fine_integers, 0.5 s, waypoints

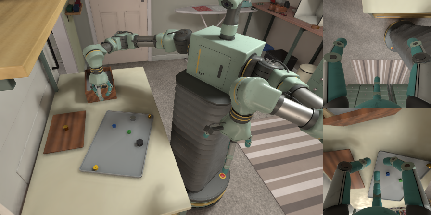R 455 -411 121, 1 0 -100, -39 92 0, 35, tips 0 -25 146, 22 13 146, -22 12 147. L 363 269 240, 0 0 -100, 0 -100 0, 142, tips 0 82 147, 71 -41 147, -71 -41 147. Base. Camera 802 389 764, -53 -53 -66, -72 69 3
45530,-41113,12130,-6175,30753,-41,3455,0,-2519,14620,2178,1263,14626,-2223,1238,14666,36337,26875,24043,-31412,1,35,14210,0,8201,14657,7110,-4105,14652,-7110,-4104,14652,0,0,0

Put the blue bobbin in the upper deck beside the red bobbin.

48401,-29325,9820,-6891,30644,9,3467,0,-2522,14615,2194,1261,14621,-2239,1235,14661,36316,26888,24052,-31422,-3,20,14210,0,8202,14656,7111,-4105,14652,-7111,-4105,14652,-13,-4,1
